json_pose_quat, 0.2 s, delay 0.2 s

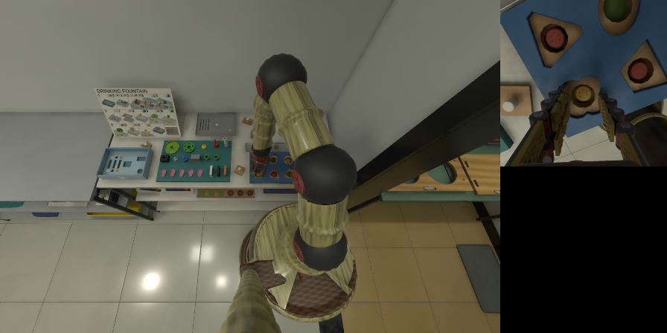R 444 63 856, 0 0 -100, -53 -85 0, 40. Base. Camera 38 183 1866, 41 -7 -91, -17 -99 0
{"arm": {"position": [0.444, 0.063, 0.856], "rotation": [0.000, -0.961, 0.277, -0.002], "gripper": 0.040}, "base": [0.000, 0.000, 0.000]}

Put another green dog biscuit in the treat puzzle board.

{"arm": {"position": [0.485, 0.043, 0.870], "rotation": [0.001, -0.961, 0.277, -0.003]}}
